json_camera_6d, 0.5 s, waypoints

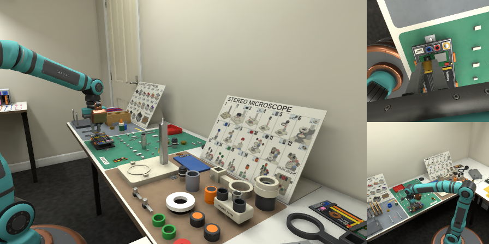R -450 44 1199, 0 97 24, 83 -13 54, 16. Base. Camera 1182, 0 -97 -24
{"arm": {"position": [-0.450, 0.044, 1.199], "rotation": [-0.558, -0.202, 0.805, 0.830, -0.130, 0.543], "gripper": 0.016}, "base": [0.000, 0.000, 0.000]}

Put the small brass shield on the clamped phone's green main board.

{"arm": {"position": [-0.452, 0.052, 1.202], "rotation": [-0.557, -0.204, 0.805, 0.830, -0.129, 0.542], "gripper": 0.008}, "base": [0.000, 0.000, 0.000]}
